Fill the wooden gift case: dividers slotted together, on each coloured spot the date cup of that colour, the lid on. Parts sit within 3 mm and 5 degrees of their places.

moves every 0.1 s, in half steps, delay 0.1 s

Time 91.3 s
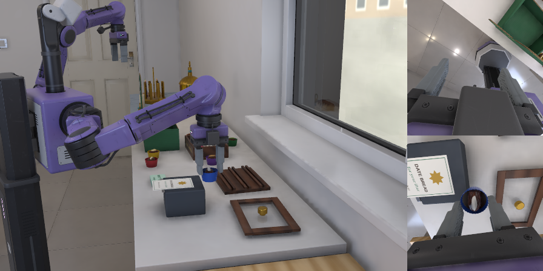C514 R505596527500600500596500527046e431570500 L404536742500600500557500418094e363502671

R486500658502480501500
R486500658502480501500
R486500658500482500500
R488500659500482500500
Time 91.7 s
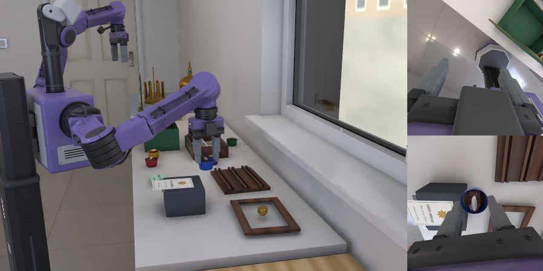C514 R503596548500600500593500536046e441571504 L404536741500600500557500418094e363502671

R488500659500482500500
R488500659502482501500
R486500658502482501500
R486500658502482501500
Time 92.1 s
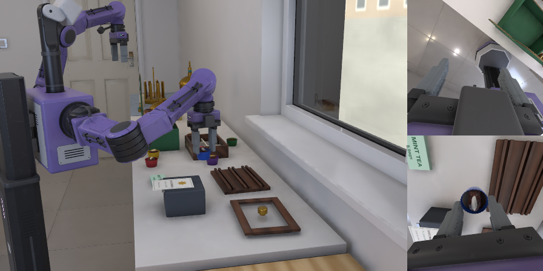C514 R501596576500600499589500546046e455569512 L404536742500600500557500418094e363502671

R486500658502482501500
R488500659503482499500
R488500659503480499500
R488500659501480498500e569490623
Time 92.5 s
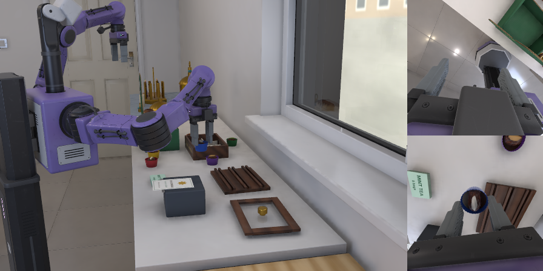C514 R499596600499600500584501554046e468566527 L404536742500600500557500418094e363502671

R486500658500480500500e562494631
R488500659500482500500
R488500659503482499500
R488500659503482499500
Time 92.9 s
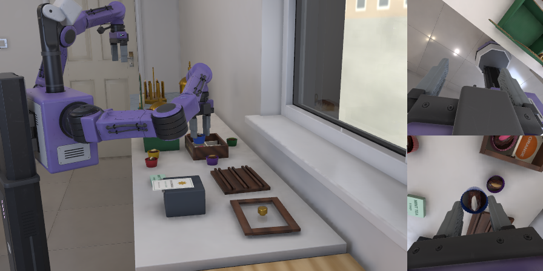C514 R497596622500600499579501562046e479564547 L404536742500600500557500418094e363502671

R488502659503482499500
R488502659503480499500
R488504659503480499500
R487510656501478498500e481496654
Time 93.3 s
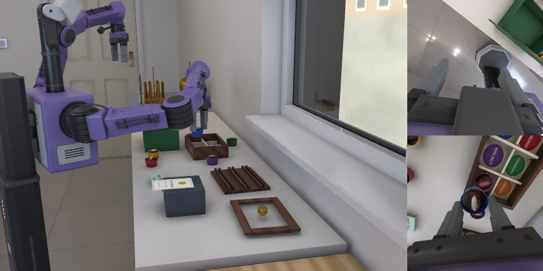C514 R495596646499600499572501569046e482562569 L404536742500600500557500418094e363502671

R487516654501474498500
R489526637501472498500
R491536608503474499500
R497536571503480499500
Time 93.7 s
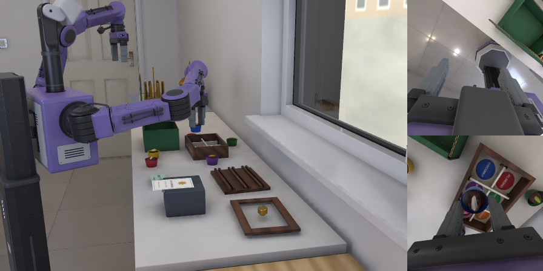C514 R493598673499600499562501579046e478561593 L404536742500600500557500418094e363502671

R499526537
hold
R503504503501496498500
hold
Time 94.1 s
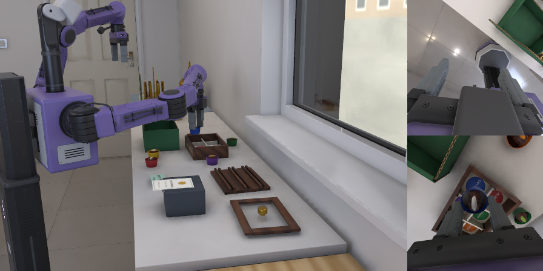C514 R492603682499600500555501584046e475563601 L404536742500600500557500418094e363502671

hold
R500500500
R500508500
R499522502
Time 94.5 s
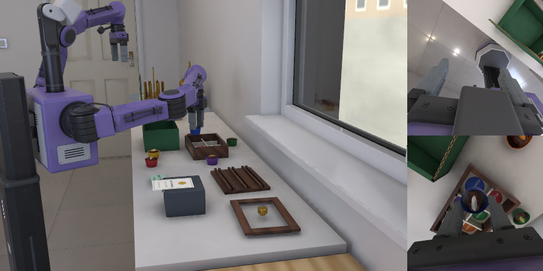C514 R492603682500600500554500584046e475563601 L404536742500600500557500418094e363502671

R501536503
R502546501
R502550501
R500552500
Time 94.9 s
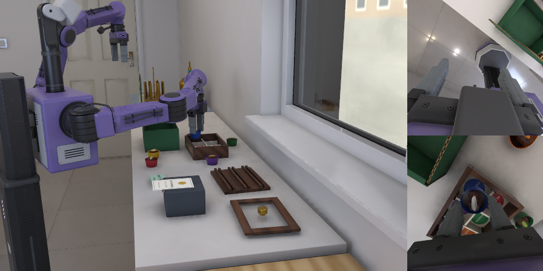C514 R493608682500600500554500584046e475565601 L404536742500600500557500418094e363502671

R498546499
R500536500
R500522500
hold
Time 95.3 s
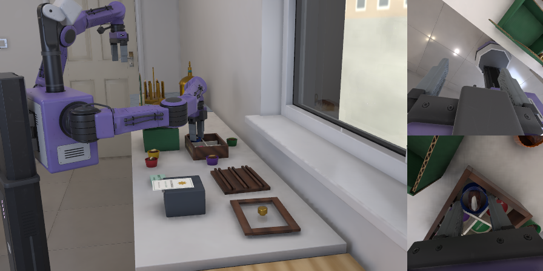C514 R493616682500600500554500584046e476569601 L404536742500600500557500418094e363502671

R500504500500500500504
hold
R500492500
R500472500
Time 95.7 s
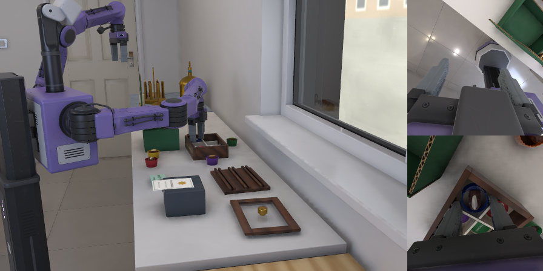C514 R493616682500600500554500584050e476570601 L404536742500600500557500418094e363502671

R504452486
R511440461
R519442428500506500500
R529456397502514501500e533492403
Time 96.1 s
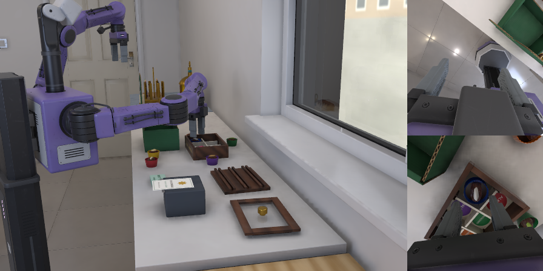C514 R493610679500600500554500584050e477567599 L404536742500600500557500418094e363502671

R536472376501520503505
R539486364499522502500
R539496360499520502500
R539502360498520499500
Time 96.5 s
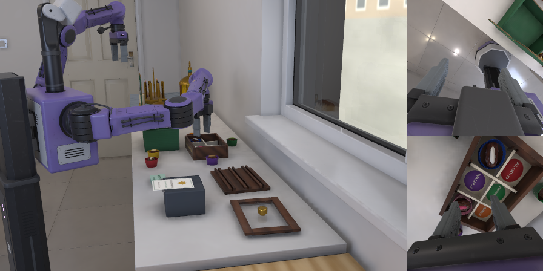C514 R499605661500600501562499579055e481566582 L404536742500600500557500418094e363502671

R539510360498522499500
R538520361497522501500
R535532380499520502500
R526542409499514502500e487526422
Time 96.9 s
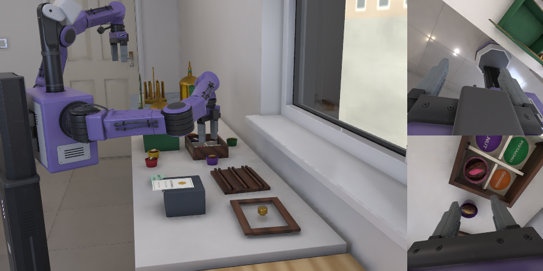C514 R505606639500600501570499571055e482567562 L404536742500600500557500418094e363502671

R515540443
R506528472
R502514490498502499500
hold
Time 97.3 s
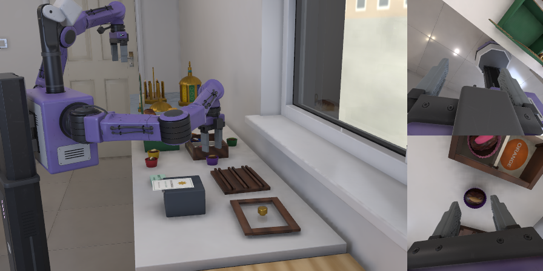C514 R508612630500600501573500568055e480570552 L404536741500600500557500418094e363503671

R501502498
hold
hold
R500512500
R499524502
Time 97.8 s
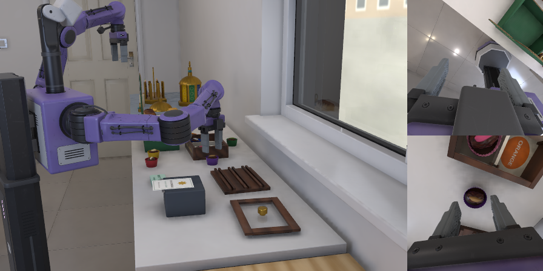C514 R508612630500600500574500567055e480571552 L404536742500600500557500418094e363503671

R499534502
R500536500
R500530500
R500522500
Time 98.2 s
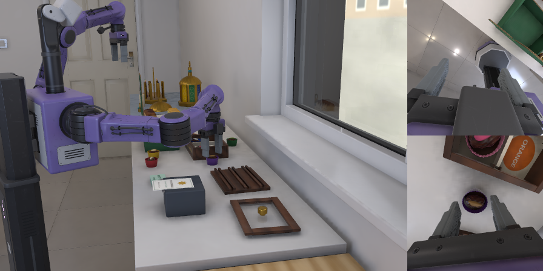C514 R508617630500600500574500568055e480572552 L404536742500600500557500418094e363503671

R500512500
hold
hold
hold
